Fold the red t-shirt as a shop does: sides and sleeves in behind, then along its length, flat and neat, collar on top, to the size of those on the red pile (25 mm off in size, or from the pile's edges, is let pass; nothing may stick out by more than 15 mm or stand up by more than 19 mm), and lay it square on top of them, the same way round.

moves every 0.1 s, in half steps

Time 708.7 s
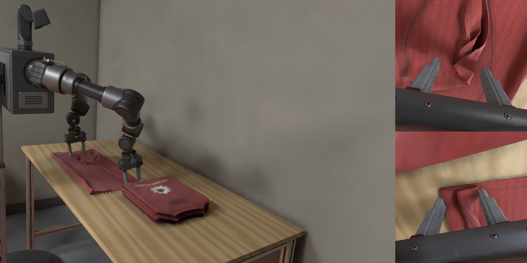C513 R439663652516598513423520440056e440557594 L341661734511599509422514439065e327561781

R498500499494500506500 L498502499494500506500
R496502498488500514500 L498504499489500512500
R496502500485502519500 L497504501487500516500
R494502499485502519500 L496502498487500516500
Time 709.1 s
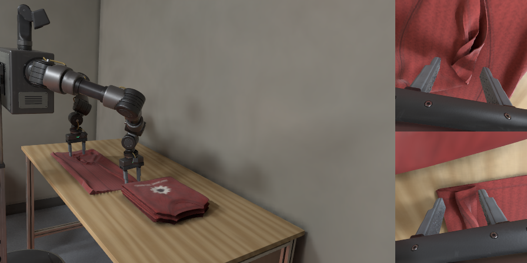C513 R438664651508600506421510439056e440557599 L341662734504600503421505439065e325560783

R494502494485500519500 L495502497487500516500
R494502494485500519500 L494502494487500516500
R492502494487500516500 L492502494488500514500
R492502494492500511500 L492502494492500511500
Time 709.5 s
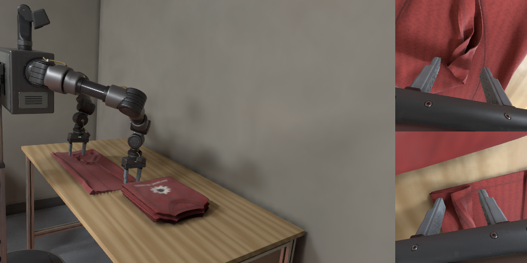C513 R437664650494600496421493439056e441557606 L340663733493600494421490439065e324560784

R489504492494500508500 L490502493494500508500
R487504491494500506500 L487502491494500508500
R486502488495500504500 L483502489494500508500
R486502488495500504500 L483502489494500508500
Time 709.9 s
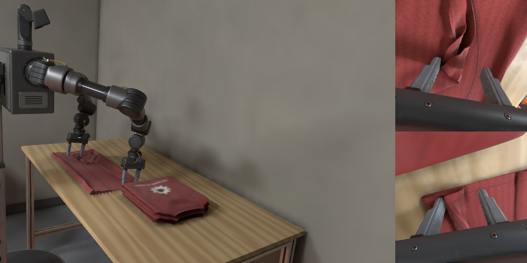C513 R434665648490599492421487440056e441557607 L337663731486598489422482440065e323561784

R484502487497500505500 L484502487494500506500
R484502487497500505500 L484502487497500505500
R484502487 L484502487498500504500
R483502489e501496494 L482502486
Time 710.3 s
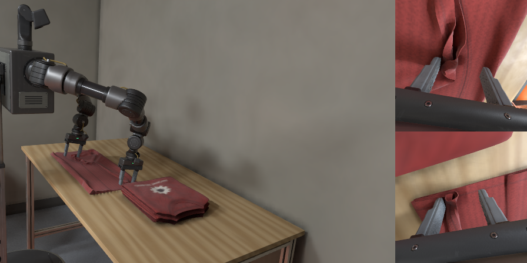C513 R431665646486599490422483440056e440558606 L334664728483597486423478440065e323562784

R482502488 L480502487
R482502486 L478502486
R481502485 L481500485
R482500486 L481500485
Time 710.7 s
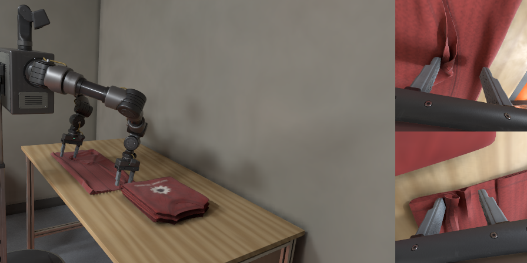C513 R427666643487599490422483440056e440558604 L330664725483597486423478440065e323564783

R482500486 L479500484e505502496
R481500485 L479500484
R481500485 L482500483
R482500486 L482500486
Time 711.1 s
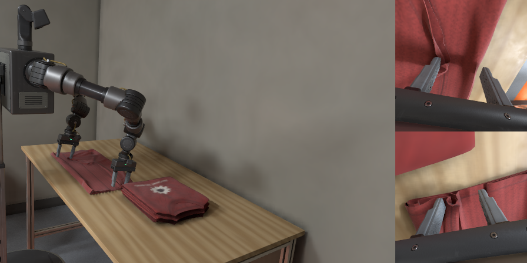C513 R424666640487599490422483440056e440558601 L326664722483597486423478440065e323565782

R485500490 L483500489
R489498492 L487498491
R490492493 L489492492
R492484494 L490484493
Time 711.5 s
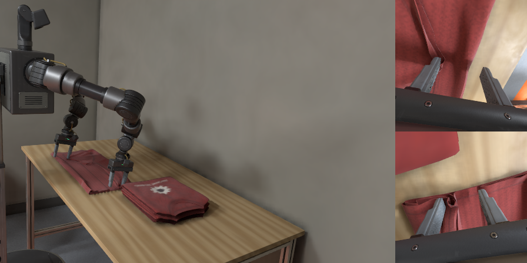C513 R421665638487599490422483440056e440558599 L323663720482597486423477440065e323566782

R493476496 L494476494
R496472495 L495472497
R496480498 L498482499
hold
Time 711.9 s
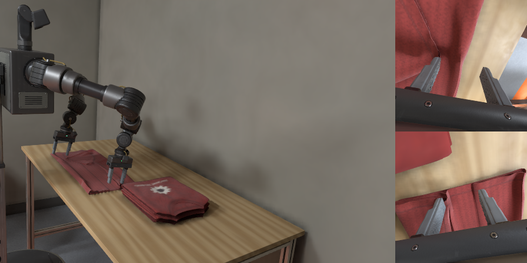C513 R420660637487599490422483440056e440555597 L321659719483597486423478440065e324563782

L500500500
hold
hold
R500500500501500498500 L501494503501500498500
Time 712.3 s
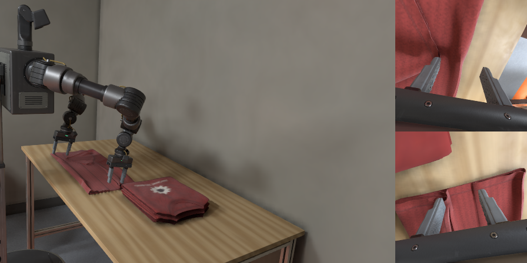C513 R420660637486599490422483440056e440555597 L322659719482597486423477440065e324563782

R503498504502500496500 L502488508503500495500
R507498508503500495500 L508480515506500492500
R510496510506498492500 L511472522509500491500
R513496514508498489500 L513462527511500488500
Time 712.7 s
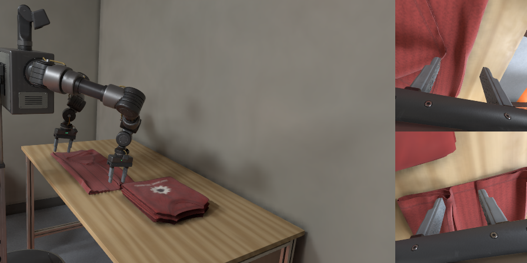C513 R421660638490599492422487439056e440555596 L323654722487599490422484439065e325559783

R515494515508500489500 L513458530511500483500
R513496514508500489500 L513460530510500485500
R510496512507500490500 L512468524510500490500
R507498508506500494500e501492498 L508478518508500493500
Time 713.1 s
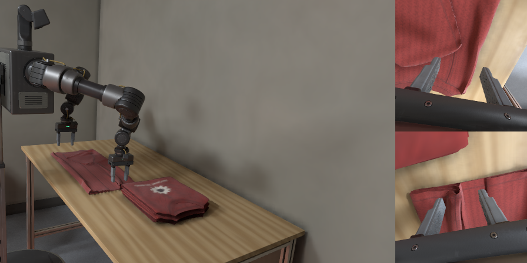C513 R424659641498600498421497438056e440555595 L326646728497600498421497439065e326551785

R506498506505500496500e500494500 L506486510506500494500
L503492506
hold
hold
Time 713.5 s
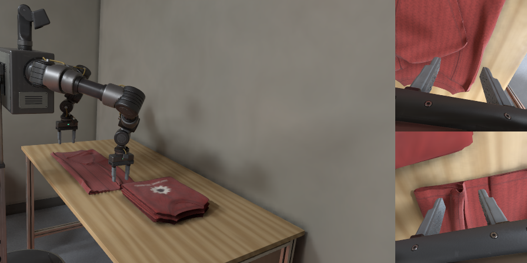C513 R424659642500600500421500438056e440554594 L326644729500600500421500439065e326549784

hold
R500504500
R499510502
R499518502501500498500
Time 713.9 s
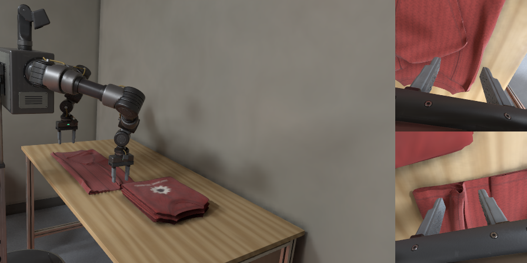C513 R424660642500600500421500438056e440555595 L327644729500600500421500439065e326549784

R499524502502500496500
R501526503
R500524504503500499500
R498518504504500497500
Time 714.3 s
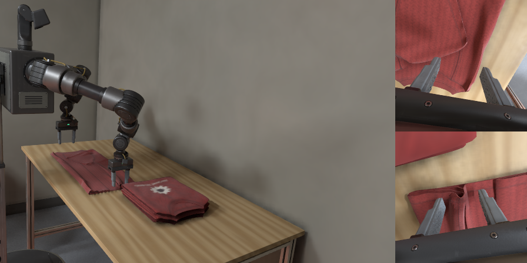C513 R424666643502600502421502438056e439558595 L327644729500600500421500439065e326549784

R499514502
hold
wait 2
R500500500
R500502500
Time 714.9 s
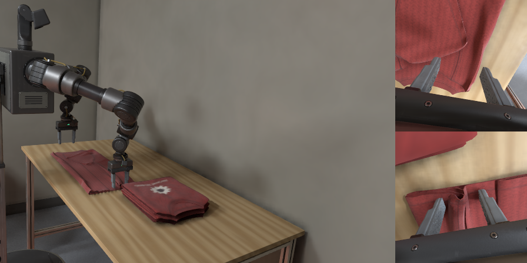C513 R424667643503600502421503439056e439560595 L326644729500600500421500439065e326549784

hold
R500502500
R500504500
R498504499
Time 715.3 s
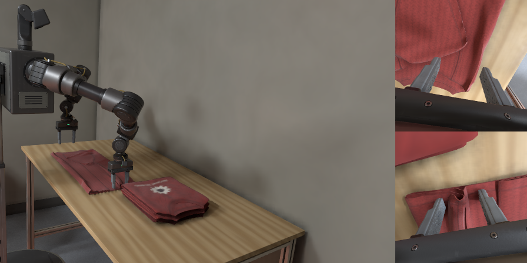C513 R424668643503600502421503439056e439560595 L326644729500600500421500439065e326549784

R498504499
hold
R500504500
hold
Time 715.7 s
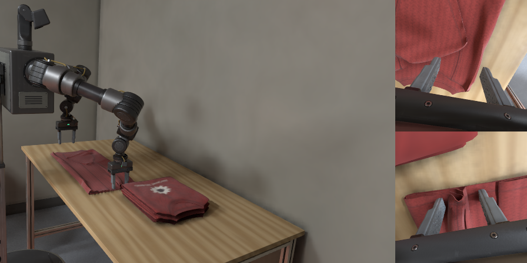C513 R424668643503600502421503439056e439561595 L326644729500600500421500439065e326549784

hold
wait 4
R500502500501500498500
R500504500
hold
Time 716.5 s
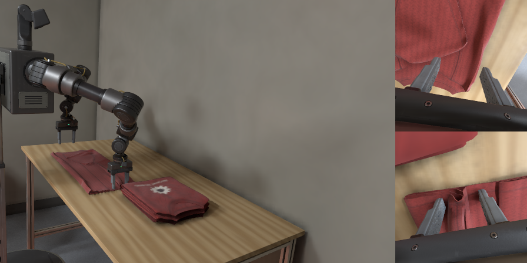C513 R424668643504600503421504439056e439561595 L326644729500600500421500439065e326549784

R502504501500500500504
R504504502
R503504504500500500505
R503502504
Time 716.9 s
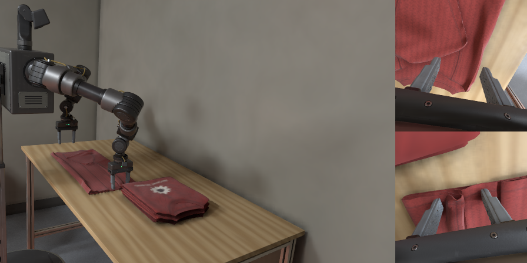C513 R425668643503600502421504439064e439561596 L326644729500600500421500439065e326549784

R505504503500500500504
R505504503
R505502503501500498504
R504504505
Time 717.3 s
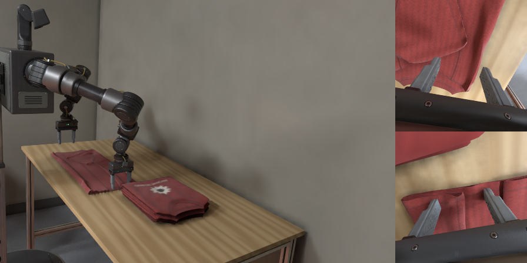C513 R425668644503600502421504438072e439561596 L326644729500600500421500439065e326549784

R505504503502500501504
R507504504
R505504503501502498504
R504502505
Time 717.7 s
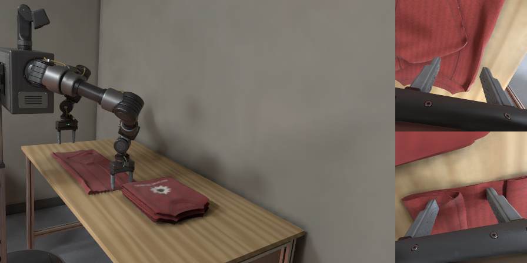C513 R426668645503600502421504439080e439561596 L326644729500600500421500439065e326549784

R503504504
R504504502
hold
hold
R502494501500500500500 L506500501500496500484
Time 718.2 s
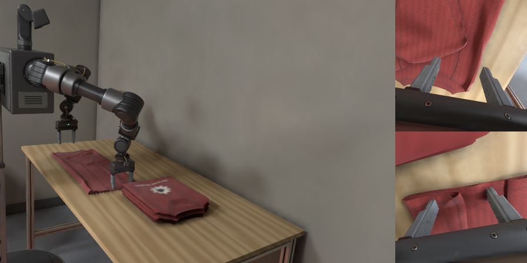C513 R426668645503600502421504439080e439561597 L326644729500600500421500439065e326549784

R502482501499498502500 L513500500500492500500
R500464500499496502500 L523498499500484500500
R498452499499494502470 L530498498500478500500
R495452497498490504500 L537498499500472500500
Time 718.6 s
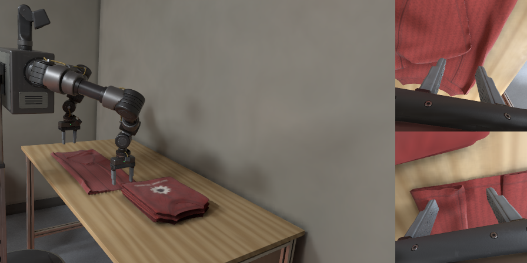C513 R426662645502600502423502437080e440556596 L331644729500600500428500430049e328548784

R493458496498484504500 L544500499500468500500e515488490
R491468495497476501500 L548500499500466500500e517484489
R486476492497468501500 L548498499500464500500e516488488
R483480489499466502500 L547498498500464500500
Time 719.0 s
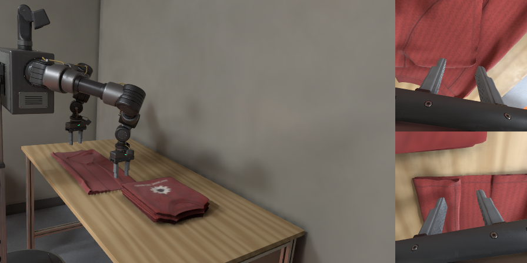C513 R424654644500600500435500424050e441552595 L341644729500600500448500415049e331545781

R478482486500464500500 L546498500501464498500
R474484486500464500500 L547498500501466498500
R472486485500466500500 L547498498500466500500
R473488483500466500500e499492493 L548500499500466500500
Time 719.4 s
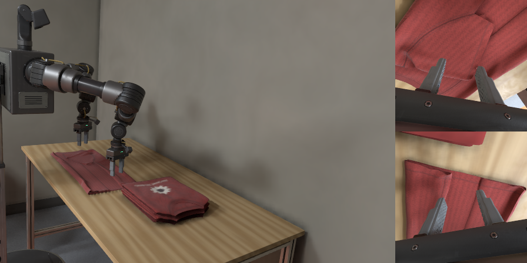C513 R419651641500600500456501410050e441550592 L351644729500600500472500404049e334545779

R473490483500464500500e501490494 L548500499500466500500
R471492482500464500500 L548500499498464499500
R473494483500466500500 L547498498499464497500
R473496483499466502500 L547498498501464498500
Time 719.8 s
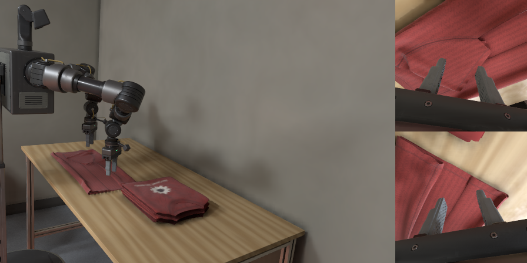C513 R413649637500600501481501402050e440549591 L361644729500600499498499400049e336545776

R475496484499466502500 L547500500500466500500
R475496484500466500500 L548500499500466500500
R475496484500464500500 L548498499501464498500
R475496484500464500500 L548498499501464498500
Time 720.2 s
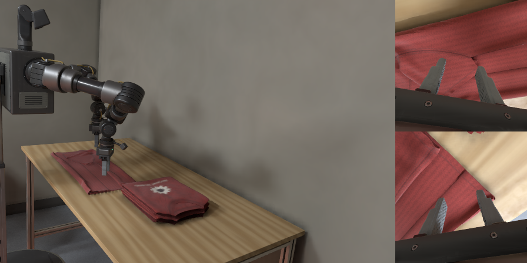C513 R409648634500600501504501400050e440550590 L370643728500600500521500402049e340546772

R475498484500466500500 L547498500500466500500
R475498484500466500500 L547498498500466500500
R475498484500466500500 L547500498500466500500
R478498486500470500500e500500504 L541500499500470500500
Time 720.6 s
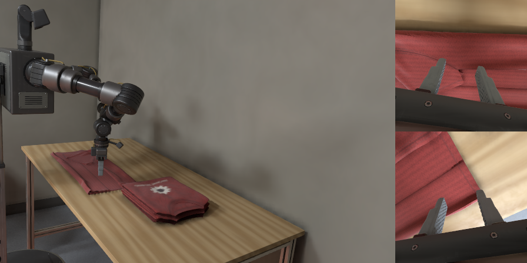C513 R403647630500600501533501405050e440551589 L382643728500600500548500412049e344548767

R479500489500474500500 L534498500501474498500
R485500494500482500500 L525498500501482498500
R489500494500488500500 L516500500500488500500
L507500499500494500500
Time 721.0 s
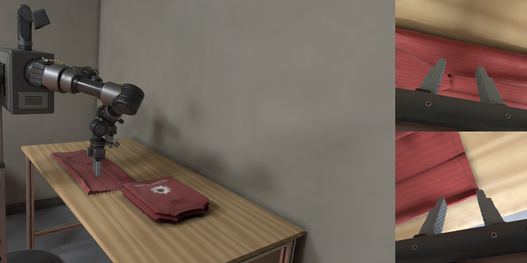C513 R399647628500600501546501411050e440552590 L388643728500600500561500420049e346548764

hold
hold
hold
hold
L500500500 B500500498
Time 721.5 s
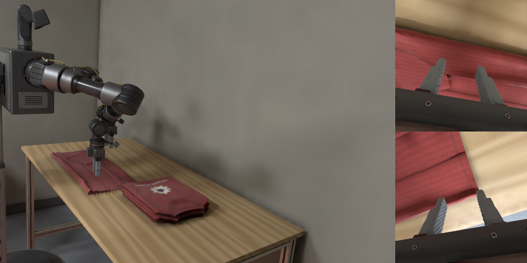C513 R399647628500600501547501412050e440552589 L388643728500600500561500421049e346548764

R501500503 L502500496 B500500496
L505500496500502500500 B500500495
R500500504500498500500 L505500496 B500500493
R501500507 L503500495 B500500491
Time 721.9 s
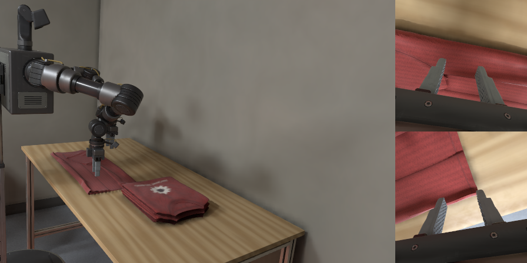C513 R399647627500600501546501411050e439552588 L390643726500600500559500419049e348548762

R502498510500496500500 L503500495 B500500490
R502498513 L505500496500502500500 B500500489
R503500515500496500500 L505500496 B500500487
R504500518500496500500 L503500495 B500500485
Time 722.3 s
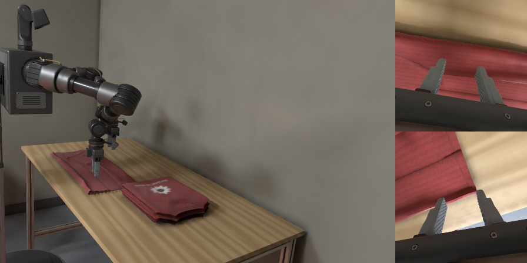C513 R399647626500600500545501411050e437552586 L394643721500600500555500417049e353549759

R504500518500494500500 L503500495500502500500 B500500484
R505500521500494500500 L503498495 B500500483
R504500522500494500500 L502498496 B500500482
R505500525500494500500 L502500496 B500500481
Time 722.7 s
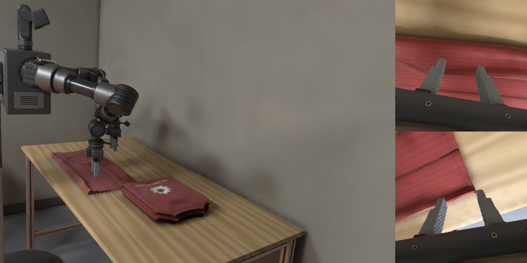C513 R399647625500600501544501410050e435552583 L397643715500600500550500414049e359548755

R506500526500492500500 L502500496 B500500480
R505500528500492500500 L502500496500502500500 B500500479
R505500530500492500500 L502500496 B500500478
R506498531500492500500 L502500496 B500500477
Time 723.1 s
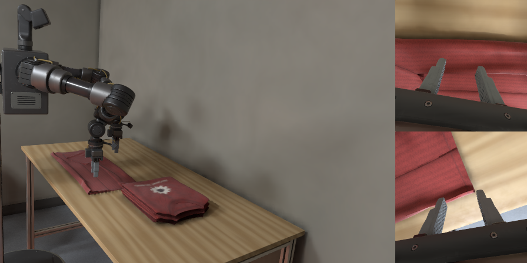C513 R398647624500600500544500410050e432552581 L402643707500600500543500410049e366549749

R507498533500492500500 B500500476
R507500533500490500500 L501500498 B500500476
R507500533500490500500 B500500477
R508500536500490500500 B500500476
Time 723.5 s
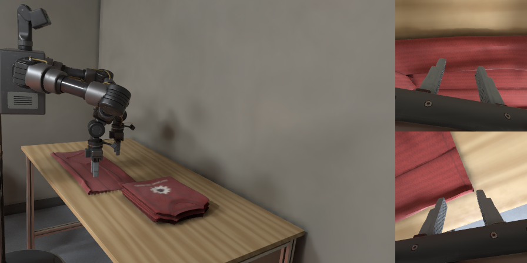C513 R398647624500600500543500410050e429551578 L407643698500600500537500407049e373549743

R508500536500490500500 B500500476
R506500535500490500500 B500500476
R508498536500490500500 B500500476
R509498534500492500500e508490540 B500500476
